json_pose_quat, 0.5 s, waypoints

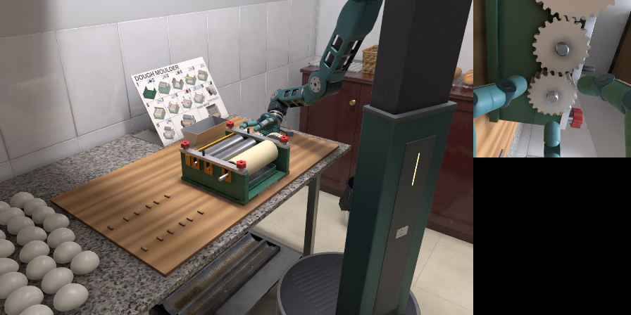R 334 230 96, -41 91 -1, 31 15 94, 58, tips 0 -38 152, 32 19 153, -32 19 152. Base. Camera -788 871 644, 80 -41 -44, -47 -89 -1
{"arm": {"position": [0.334, 0.230, 0.096], "rotation": [0.267, 0.024, -0.710, -0.651], "gripper": 0.058, "thumb": [0.000, -0.038, 0.152], "index": [0.032, 0.019, 0.153], "middle": [-0.032, 0.019, 0.152]}, "base": [0.000, 0.000, 0.000]}

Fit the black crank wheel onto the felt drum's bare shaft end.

{"arm": {"position": [0.338, 0.219, 0.096], "rotation": [0.267, 0.025, -0.710, -0.651], "gripper": 0.059, "index": [0.033, 0.019, 0.153], "middle": [-0.032, 0.018, 0.152]}}
